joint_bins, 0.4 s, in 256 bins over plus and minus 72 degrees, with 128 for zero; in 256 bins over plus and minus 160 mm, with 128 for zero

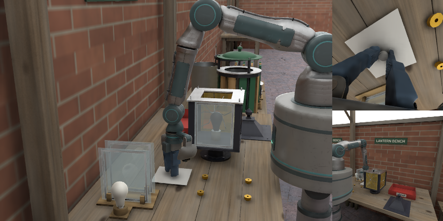R joints -10 67 101 2 11 -45, 531 90 27, 0 1 -100, -81 59 0, 21. Torso joints 327. Base. Camera 81 1335 684, 34 -89 -29, -93 -36 -1

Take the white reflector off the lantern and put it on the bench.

128 128 128 128 129 128 95 128 128 128 128
